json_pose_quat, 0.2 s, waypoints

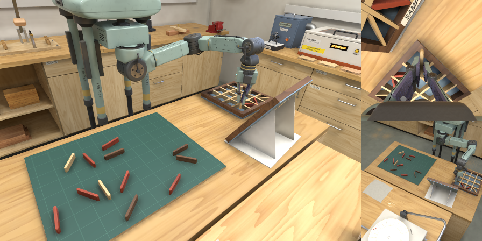R 609 362 79, 0 0 -100, -70 -71 1, 7. Base. Camera 1146 -441 548, -65 53 -55, 61 79 4
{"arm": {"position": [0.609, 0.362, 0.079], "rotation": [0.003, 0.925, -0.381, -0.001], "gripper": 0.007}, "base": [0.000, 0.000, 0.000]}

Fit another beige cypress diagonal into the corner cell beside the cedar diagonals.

{"arm": {"position": [0.610, 0.376, 0.069], "rotation": [-0.002, 0.929, -0.370, 0.000], "gripper": 0.000}}
